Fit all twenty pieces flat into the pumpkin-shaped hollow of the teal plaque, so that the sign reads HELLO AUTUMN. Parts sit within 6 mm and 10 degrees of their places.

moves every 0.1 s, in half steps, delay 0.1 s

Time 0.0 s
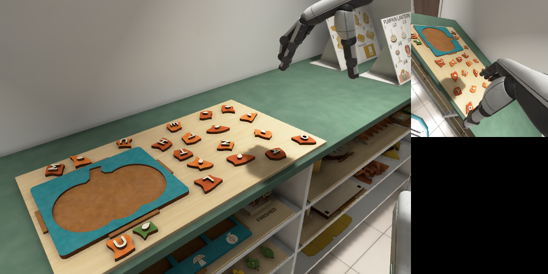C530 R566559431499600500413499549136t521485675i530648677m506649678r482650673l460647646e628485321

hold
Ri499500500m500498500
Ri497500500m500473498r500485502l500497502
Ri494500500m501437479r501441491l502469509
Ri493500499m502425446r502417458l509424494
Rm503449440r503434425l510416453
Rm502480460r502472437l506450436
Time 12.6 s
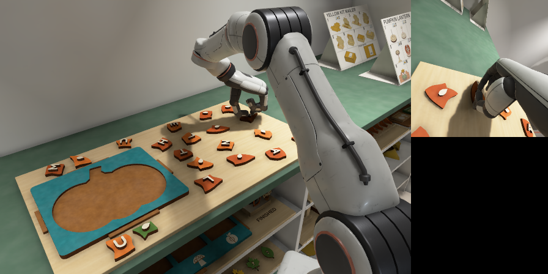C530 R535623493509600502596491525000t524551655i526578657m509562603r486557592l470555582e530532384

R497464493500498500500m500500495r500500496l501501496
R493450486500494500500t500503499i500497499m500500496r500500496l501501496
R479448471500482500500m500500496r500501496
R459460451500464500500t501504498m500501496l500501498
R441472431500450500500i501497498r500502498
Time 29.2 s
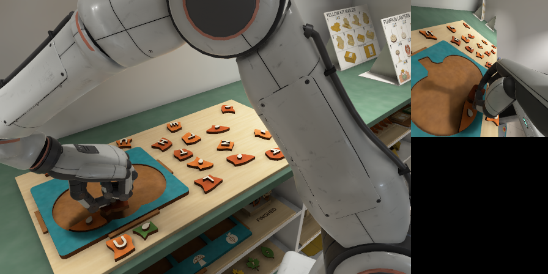C530 R445617376508600505581490558000t525552654i526580657m509564589r486561579l469559572e506508327

hold
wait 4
R502500498500500502500
R502504498499498504500
R502506498497498504500
R503508496497498504500
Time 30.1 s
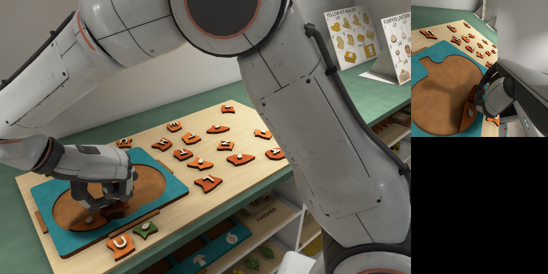C530 R445618376507600505581492559000t525552654i526580657m509564589r486561579l469559572e506507327

R502508498499498504500
R502508498
R502508500
R502510500
R502508498
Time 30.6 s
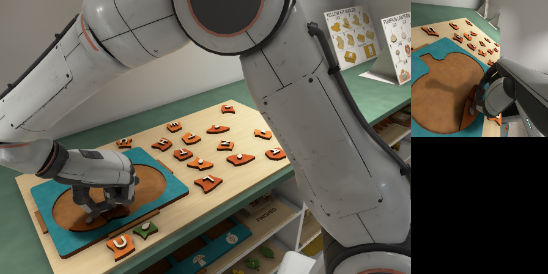C530 R445621375505600504580494559000t525552654i526580657m509564589r486561579l469559572e506507327

R503504496
R501502496
R500502498
hold
R502500500
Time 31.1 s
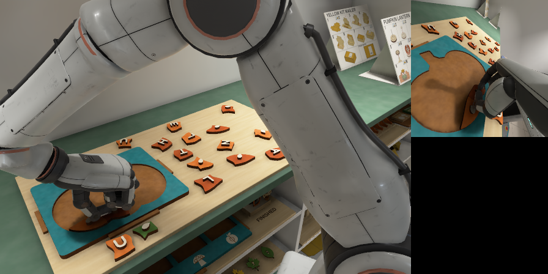C530 R445622375505600504580494559000t525552654i526580657m509564589r486561579l469559572e506508327

hold
hold
Rt501505498i501496498
Rt500502499i500499499
R504498501t500499500i500501500
Rt500498500
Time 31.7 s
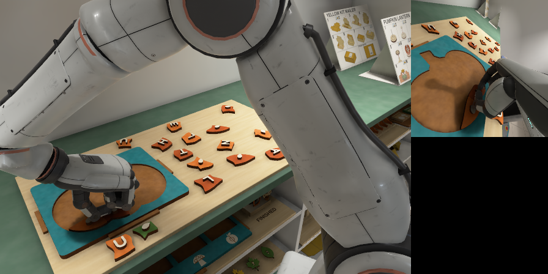C530 R445622375505600504580494559000t525552654i526580656m509564589r486561579l469559572e506508327

Rt500497500i500502500
Rt500498500i499503500m500498506r500498505l501498505
Rm500497510l500498504
Rm500498511r500497509l501498508
Rm500498506r500499506l501499505
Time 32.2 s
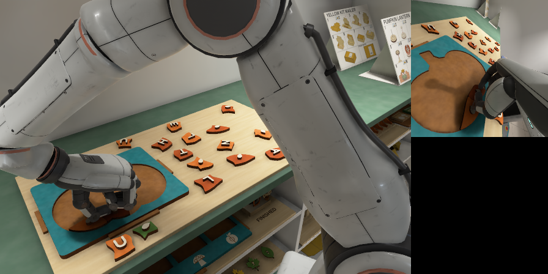C530 R445622375505600504580494559002t525549654i525584657m509561599r486558586l469557577e506508327

Rm499500503r500501505l501500503
Rm499500503r500500503l500500502
Rr500500503l501499503
Rm500501503l500500502
R502496498t500499500i500502500r500499502l501500502
R502488498m500501502
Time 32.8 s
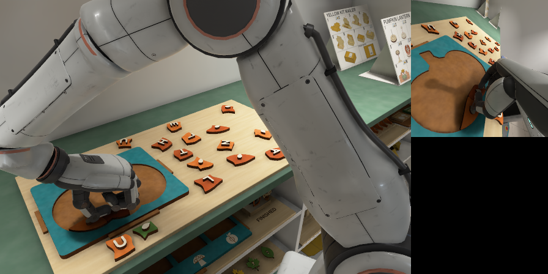C530 R445622375505600504580494559002t525549654i525584657m509561604r486558593l469556583e506508327

R504478501
R509468508500502500500
R519462518500506500500
R543466541500518500500
R566476565500528500500
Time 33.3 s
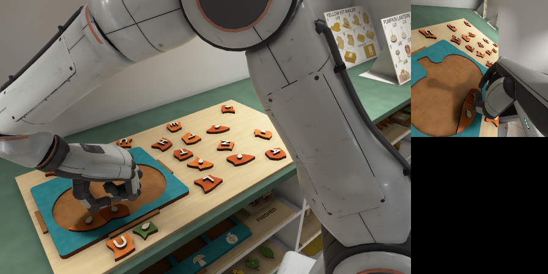C530 R447616377505600504581494558004t524548654i525586657m509561605r486557594l470556584e509506327

R585488585498536498500
R595494595501542496500
R600498600501544496500
R600502598501544496500
R599510596501542496500
